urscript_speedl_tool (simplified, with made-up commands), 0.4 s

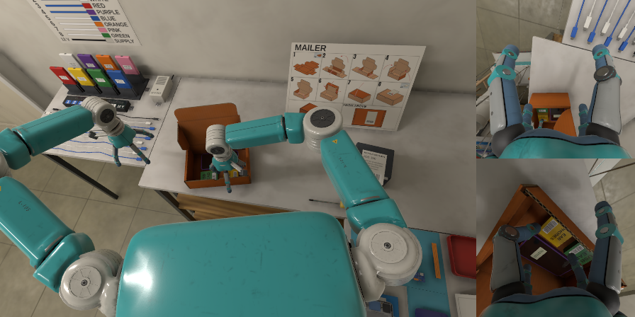R -139 837 409, 0 100 2, -100 0 -3, 62, tips 0 -38 122, 76 0 122, 0 38 122, -77 0 122. L -454 734 460, 0 100 0, -73 0 69, 126, tips 0 73 123, 72 0 123, 0 -73 123, -73 0 123. Base. Camera 1653, -11 87 48, 99 13 0

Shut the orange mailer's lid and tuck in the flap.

right: speedl(in_tool([0.045, 0.003, -0.151, 0.00, 0.04, 0.37]), a=5)
right: rq_move(128)
right: set_thumb([0.000, -0.001, 0.003])
right: set_index([0.043, 0.000, -0.026])
right: set_middle([0.000, -0.001, 0.003])
right: set_ring([-0.036, 0.000, -0.023])
left: speedl(in_tool([0.000, 0.000, 0.000, 0.00, 0.00, 0.00]), a=5)
left: rq_move(0)
left: set_thumb([0.000, 0.000, 0.000])
left: set_index([0.000, 0.000, 0.000])
left: set_middle([0.000, 0.000, 0.000])
left: set_ring([0.000, 0.000, 0.000])
set_base([0.000, 0.000, 0.000])
